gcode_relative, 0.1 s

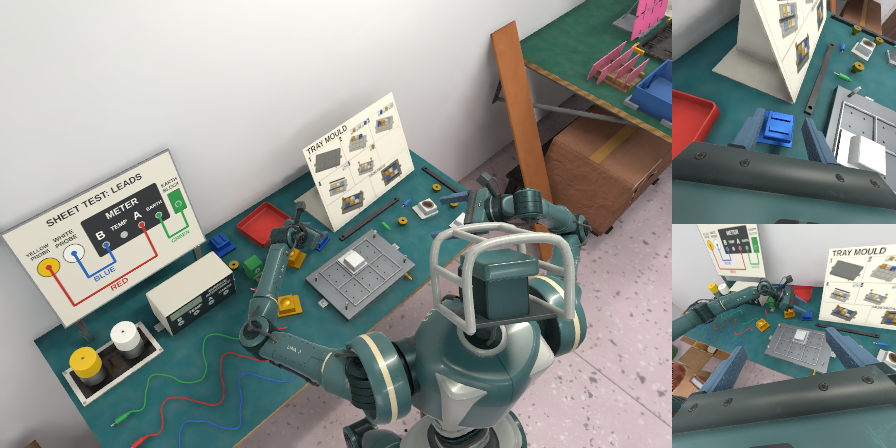R 356 -96 372, 52 66 -54, 78 -63 -1, 110. L 642 124 77, 46 -63 -63, -80 -59 0, 53. Base. Camera -323 498 1362, 58 -26 -77, -37 -93 4

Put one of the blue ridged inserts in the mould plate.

T2 G91 G1 X1.9 Y-2.8 Z-7.9 A0.0 B0.0 C0.0 S63.8
